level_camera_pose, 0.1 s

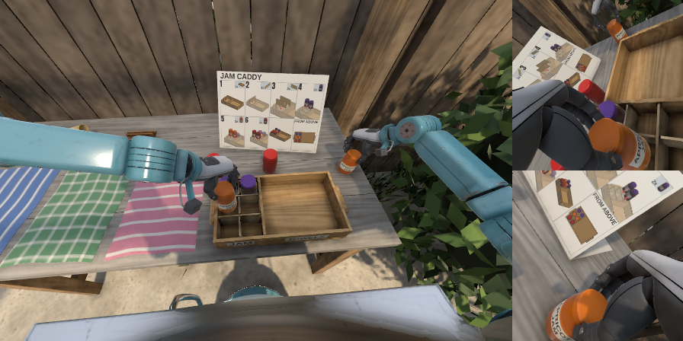R 357 505 457, 0 100 0, -37 0 93, 44, tips 16 15 125, 22 73 125, 5 73 125. L -86 424 260, 0 100 0, -66 0 -75, 43, tips 15 -15 124, 21 -74 125, 4 -73 125. Base. Camera 1396, 0 80 60, 100 0 0
R589626364500600500463500593044t500500500i500500500m500500500 L478606315500600500434500425043t500500500i500500500m500500500 B500500500

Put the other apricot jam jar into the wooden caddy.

R589626364500600500463500593029t503535491i498476492m500487496 L478606315500600500434500425028t504464490i499524492m501513495
